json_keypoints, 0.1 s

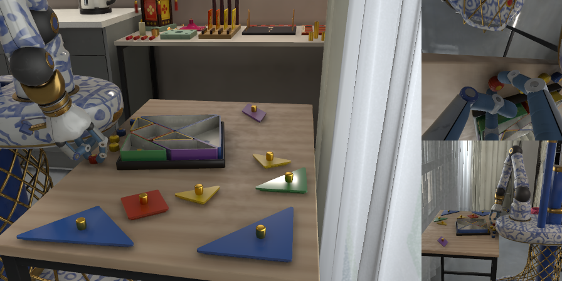R 234 -143 14, 12 37 -92, 29 87 39, 27, tips 0 26 109, 18 9 147, -16 9 147. Base. Camera 679 -902 409, -20 90 -40, 98 20 -3
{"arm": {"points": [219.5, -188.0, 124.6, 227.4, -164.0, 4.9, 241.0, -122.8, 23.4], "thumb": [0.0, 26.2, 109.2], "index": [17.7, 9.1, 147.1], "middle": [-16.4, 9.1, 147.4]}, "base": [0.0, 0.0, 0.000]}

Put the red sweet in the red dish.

{"arm": {"points": [220.3, -188.1, 127.5, 230.3, -157.7, 10.7, 239.5, -129.5, 23.3], "thumb": [0.0, 26.0, 109.2], "index": [9.5, 7.7, 144.1], "middle": [-8.9, 7.4, 144.5]}, "base": [-0.1, -0.1, 0.000]}
